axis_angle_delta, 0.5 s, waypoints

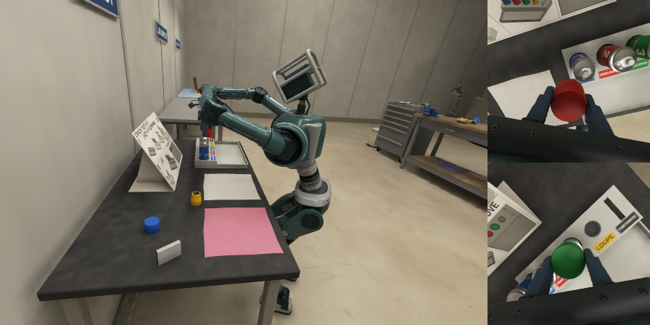R 578 -74 191, 28 0 -96, -2 -100 -1, 48. L 471 91 207, 0 0 -100, 0 -100 0, 48. Base. Camera -63 1094 541, 28 -87 -40, -94 -34 8

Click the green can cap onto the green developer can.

right position: -0.1 0.0 -3.4; rotation: 0.30 0.89 -0.34 0.1; gripper: 4.2
left position: 0.0 0.0 0.0; gripper: 4.2
